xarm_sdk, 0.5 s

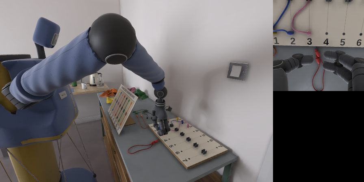R 753 -209 79, 1 0 -100, 22 -98 0, 22, tips 0 -23 159, 15 22 160, -15 22 160. Base. Camera 519 -889 566, 13 95 -29, 99 -14 -1
arm.set_servo_cartesian([752.7, -208.5, 78.7, 180.0, -0.6, 12.4])
arm.set_gripper_position(122)
arm.move_thumb(0.0, -22.8, 158.8)
arm.move_index(15.2, 21.5, 160.2)
arm.move_middle(-15.2, 21.6, 160.3)
base.move(0.0, 0.0, 0.0)

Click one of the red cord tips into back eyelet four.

arm.set_servo_cartesian([730.5, -218.1, 74.2, 179.8, 0.1, 22.4])
arm.move_thumb(0.0, -22.8, 158.9)
arm.move_index(15.2, 21.2, 160.5)
arm.move_middle(-15.2, 21.5, 160.4)
base.move(-0.1, 0.0, 0.0)
